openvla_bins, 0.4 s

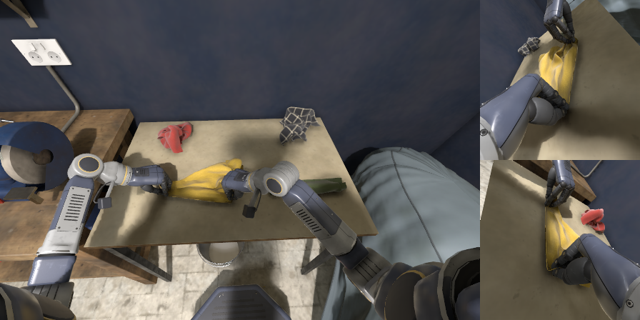R -28 122 644, -11 59 80, -85 -47 22, 0, tips 14 40 125, 22 48 125, 4 48 126, -13 47 121, -28 49 109. L -260 112 668, 17 58 79, -92 39 -9, 0, tips 14 -42 124, 23 -46 124, 4 -48 126, -13 -47 122, -28 -49 109. Base. Head -3 50. Camera 1403, 0 -64 -77

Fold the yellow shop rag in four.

128 127 128 129 129 129 0 128 128 128 128 128 128 128 128 128 128 128 128 128 128 128 128 127 127 128 126 127 0 128 128 128 128 128 128 128 128 128 128 128 128 128 128 128 128 128 128 128 128
